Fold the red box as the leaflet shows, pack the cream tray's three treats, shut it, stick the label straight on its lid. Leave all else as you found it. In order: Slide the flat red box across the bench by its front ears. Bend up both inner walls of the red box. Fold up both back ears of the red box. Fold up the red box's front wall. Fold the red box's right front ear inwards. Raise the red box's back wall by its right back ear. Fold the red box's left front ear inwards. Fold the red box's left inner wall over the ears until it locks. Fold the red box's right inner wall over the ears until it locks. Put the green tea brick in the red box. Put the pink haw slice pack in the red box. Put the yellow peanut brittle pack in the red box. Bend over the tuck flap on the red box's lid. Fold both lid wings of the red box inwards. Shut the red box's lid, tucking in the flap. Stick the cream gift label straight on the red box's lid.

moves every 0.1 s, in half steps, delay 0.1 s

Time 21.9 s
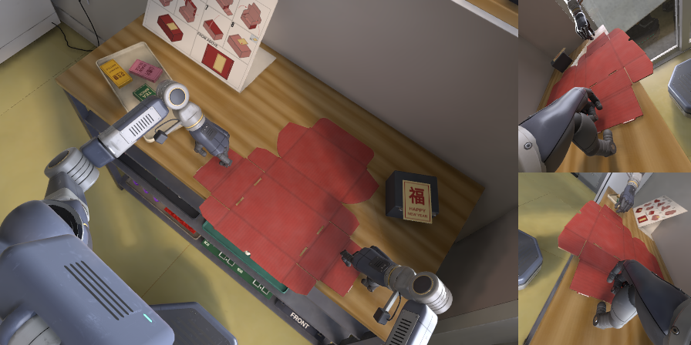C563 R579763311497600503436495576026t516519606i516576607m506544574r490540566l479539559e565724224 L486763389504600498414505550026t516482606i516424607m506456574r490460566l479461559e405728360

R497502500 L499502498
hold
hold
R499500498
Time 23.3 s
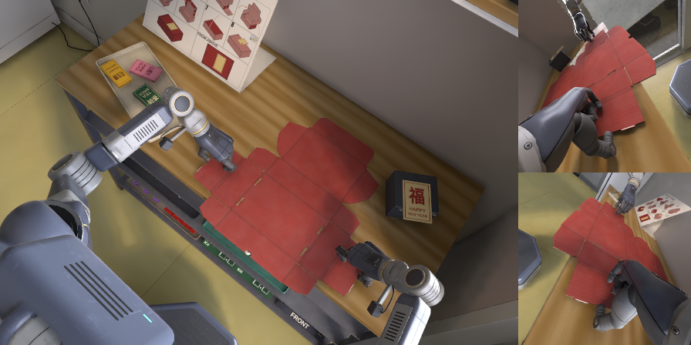C563 R577766315497600503435496576030t515515608i516576607m506544574r490540566l479539559e565724227 L489765387503600498413504549029t516485608i516424607m506456574r490460566l479461559e406730359

R469452519i500499500 L522452473t501496498
R464458526t501506497 L529458470t501495498i500501500
R456468532500498503500t502506497 L538468465t502494498
R452480536t502506497e507490523 L543480461t502494498
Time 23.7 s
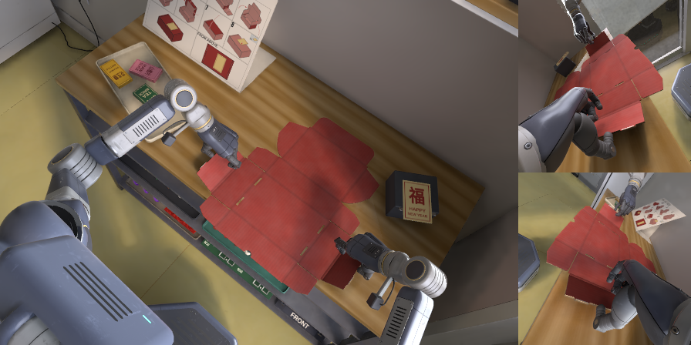C563 R574755317498600503435496576030t515515607i516576608m506544574r490540566l479539559e567720229 L492755384504600499413504549029t515485607i516424608m506456574r490460566l479461559e407726362

R449496539 L547496460
R458506534 L541506465
R490510506t501499501 L509510489t502500500
R521510479t501497502 L477510517
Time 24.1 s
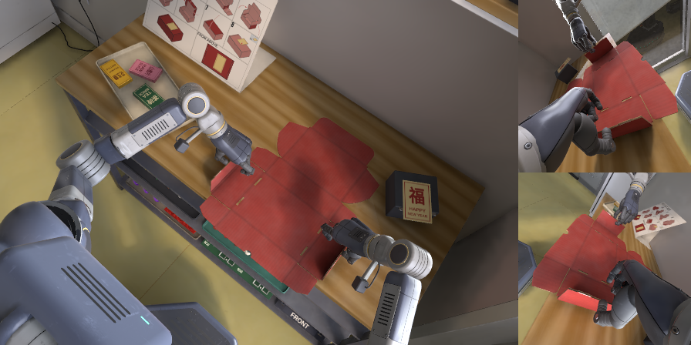C563 R565751325497600502434496575022t517523604i516576608m506544574r490540566l479539559e568719234 L501751377504600499413504549022t516478605i516424608m506456574r490460566l479461559e412725364

R537514466t500496502 L461514528t501503502
R539520472t500495502 L464518531t501504502e480500496
R546512505t500495502 L490510540t501504502e501486510
R552502542 L520498551t501504502
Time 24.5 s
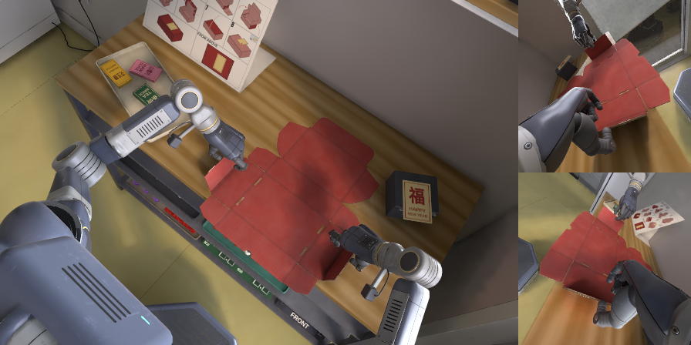C563 R571753320497600503435496575025t517520605i516576608m506544574r490540566l479539559e568719231 L495753382504600498413504549024t517479605i516424608m506456574r490460566l479461559e409725363

R548498572e514460578 L544496552t499502501
R538504584502502499500e506460590 L559502544t499500500
R525516576502514499500t500501500e496478575 L564508537
R519528562502528499500 L563518530502504499500
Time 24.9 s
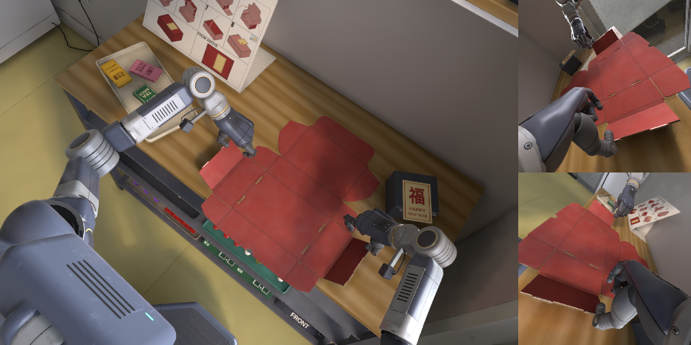C563 R582754334496600502435496576028t517517607i516576608m506544574r490540566l479539559e570712246 L504753393504600497413504549027t517483607i516424608m506456574r490460566l479461559e419719368

R513542549502540499500 L548542509502516499500
R508546538502544499500 L532558491502526499500
R504530520502530499500 L515540487502518499500
L503512492
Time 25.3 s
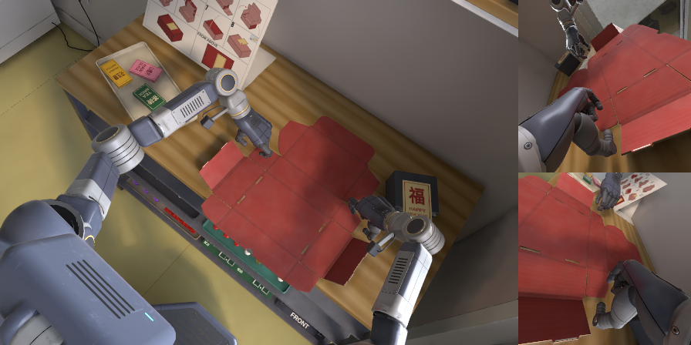C563 R585763345497600503457496590027t516518607i516576608m506544574r490540566l479539559e568715252 L515762396504600497419505559026t517482607i516424608m506456574r490460566l479461559e434716369

hold
L496498498500500500500
hold
hold
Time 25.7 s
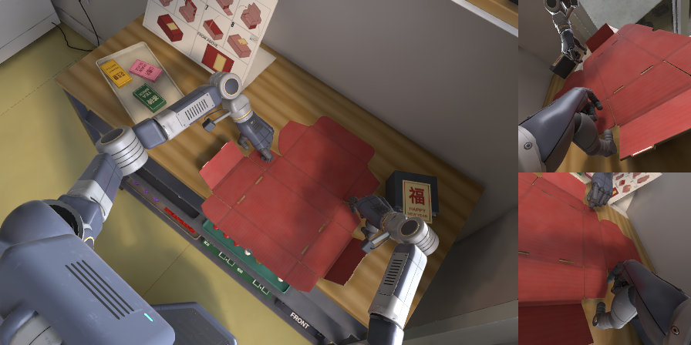C563 R585764346497600504461495592027t516518607i516576608m506544574r490540566l479539559e567716252 L515764396504600497421505561026t517482607i516424608m506456574r490460566l479461559e435716369

hold
hold
hold
R497498497 L497496497
hold
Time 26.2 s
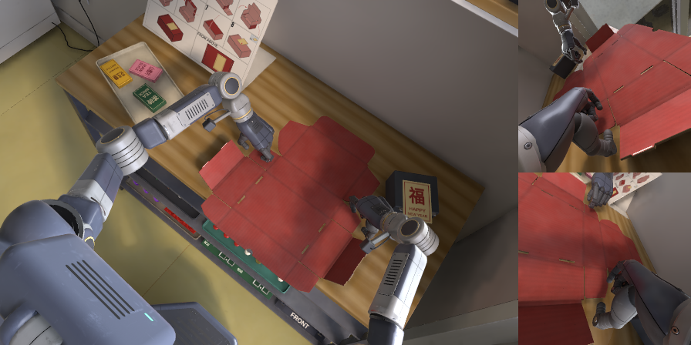C563 R585764346497600504461495592027t516518607i516576608m506544574r490540566l479539559e567716252 L515763396504600497421505561026t517482607i516424608m506456574r490460566l479461559e435716369

L499498498
R499498498
hold
R500508503 L500510500
R502526511 L505528503
R494530518 L513530500500498500500
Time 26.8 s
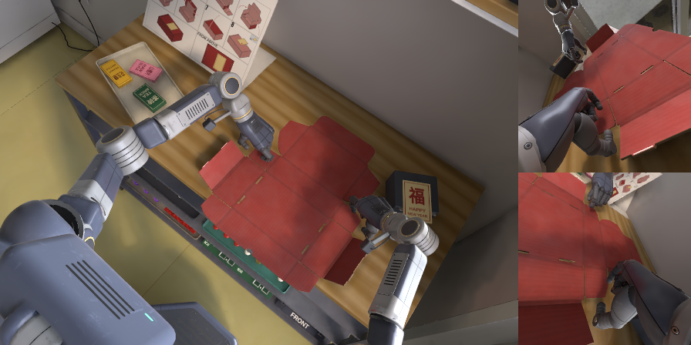C563 R585764347498600504461495592027t516518607i516576608m506544574r490540566l479539559e567716252 L515764396504600497421505561026t517482607i516424608m506456574r490460566l479461559e435716368

R481514521 L521514487
R476506512i500503501 L517506483501500502500
R482506500 L507506484i499497501
R482508492500502500500i499503501 L504506483500504500500
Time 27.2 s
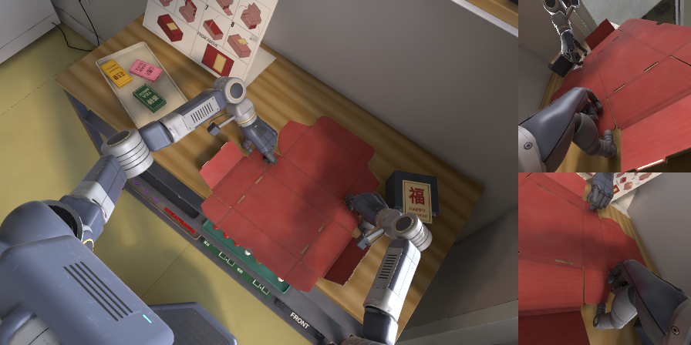C563 R584767350498600504461495592027t515517607i517574607m506544574r490540566l479539559e566717255 L518767395504600498420504560027t516483607i517427607m506456574r490460566l479461559e438717367

R482508489i499503501e503506482 L503506482t500498499i500496501
R484496490498502501500 L503496482t500497499i499497501
R483478496t505502499 L504478483i499497501e497492505
R481460506 L510458484
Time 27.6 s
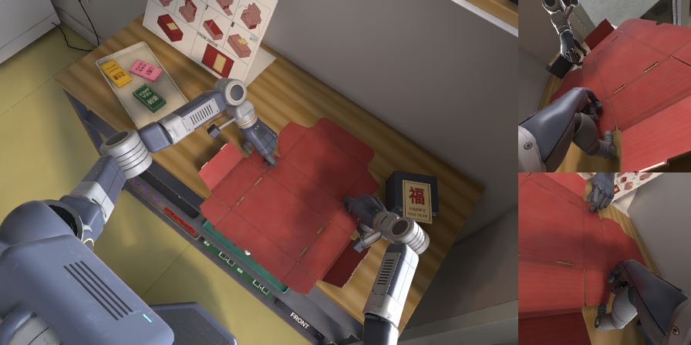C563 R582767348498600504462496593029t513516607i516576607m506544574r490540566l479539559e567717252 L518767393503600498421504561029t516484607i516424607m506456574r490460566l479461559e437718367

R476446512t505504498i500499500 L516444481499502498500t499495498i500501500
R467444520 L525446474t499494497
R459452530t505504498 L534452466
R453464535t505504498i500499500 L541462459t499494497
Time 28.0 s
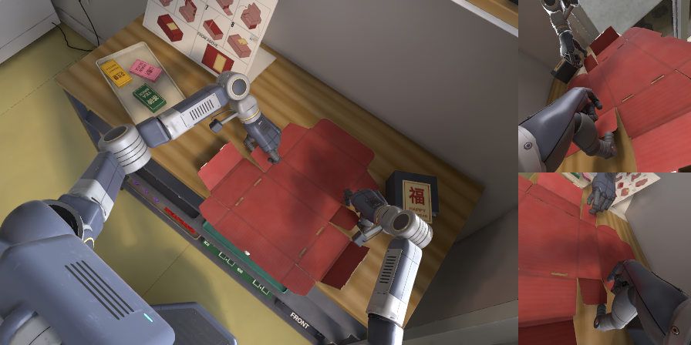C563 R580757349498600504462496593029t514516607i516577608m506544574r490540566l479539559e568714252 L520757391503600498421504561030t516485608i516423608m506456574r490460566l479461559e437714369

R450476537t505504498 L546476458t499495498
R450490537 L538490467t500497499
R452502539t503500500e492494528 L517498483t500499500
R452512536t501498501 Lt500501501
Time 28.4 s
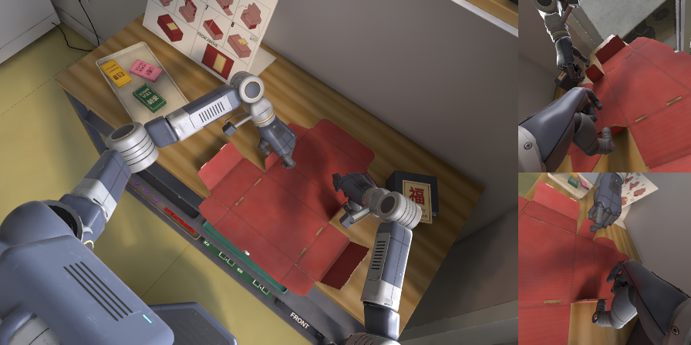C563 R571751357498600503462496593023t519522605i516576608m506544574r490540566l479539559e568711258 L529750384503600497422504562023t515478604i516424608m506456574r490460566l479461559e442712369

R455520533t500497501 L497500497t500502501
R459528530t499497501 Lt501503501
R464536526t498498501 Lt501503501
R471544522t498498501 Lt501503501
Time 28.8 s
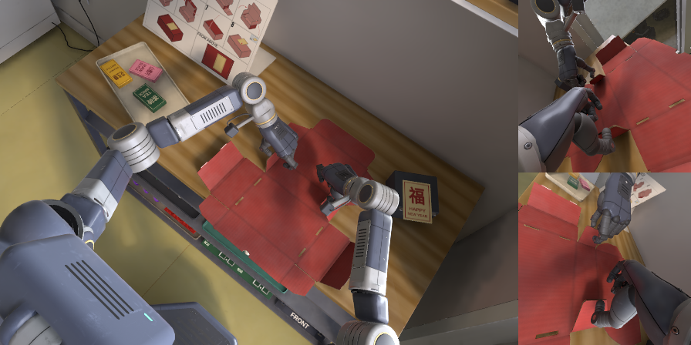C563 R561755365498600503462496593026t519519606i516576608m506544574r490540566l479539559e565712264 L529750384504600497421504562024t515479605i516424608m506456574r490460566l479461559e442712369

R477548517t498498501 Lt501503501
R487540509t498499501 Lt501503501
R494520502t498500500
R502492496 L508506488e507496499
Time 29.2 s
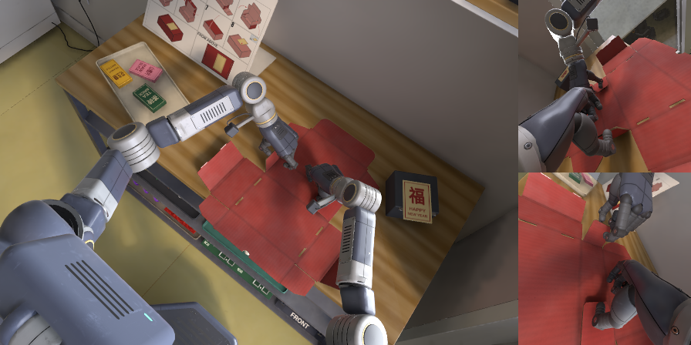C563 R556765369498600503462496593028t517517607i516576608m506544574r490540566l479539559e561716267 L529750384504600497422504562027t516482606i516424608m506456574r490460566l479461559e442712369

R508470491t499500500 L528510474e519496494
R518450484 L540518463t502501501
R525450476e521476485 L540528461
R530454474 L534538466
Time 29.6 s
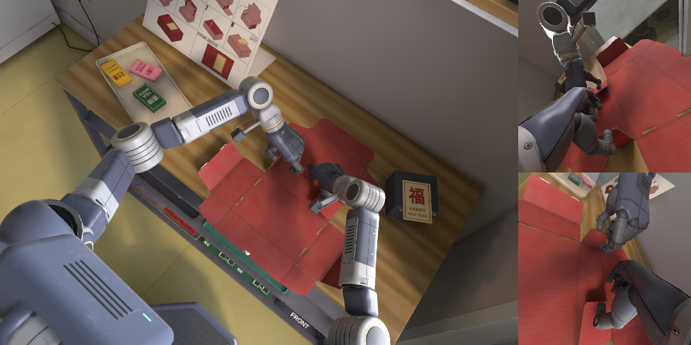C563 R558759367498600504462496593027t516517607i516576608m506544574r490540566l479539559e563714266 L535750379504600497422505562026t516481606i516424608m506456574r490460566l479461559e446711368

R531460471t501500500 L531540471
R531462468 L524544476
R532462467 L519548479
R526470475 L511540485t499500500
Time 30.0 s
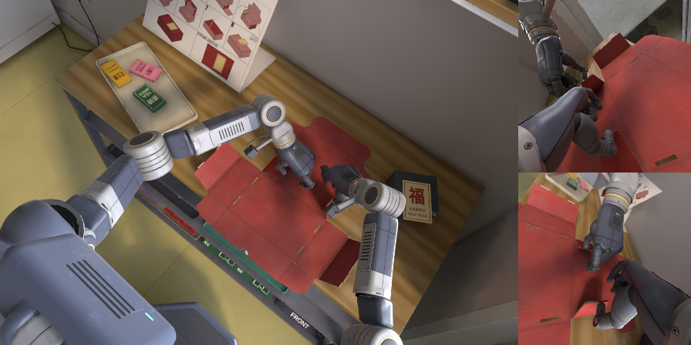C563 R565750361498600504462496593028t516517607i516576608m506544574r490540566l479539559e567710260 L542760373503600497422504562028t517483607i516424608m506456574r490460566l479461559e451714364

R511486488 L505518493
R489494475 L494488502t499500500
R465492441e513514441 L484458512
R447488414e513520417 L473436521
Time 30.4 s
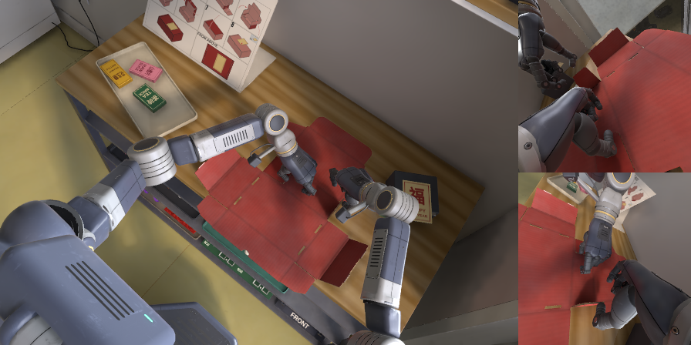C563 R568746356498600504462496593028t516517607i516576608m506544574r490540566l479539559e569709256 L543764372503600497422504562028t516483607i516424608m506456574r490460566l479461559e452716363

R442484405e506522415 L460436527t500499500
R433490410504498502500e496532419 L453446535
R422498422513494502500e482548418 L452452539e473476521
R411506436521490503500e465564422 L455464509501496502500
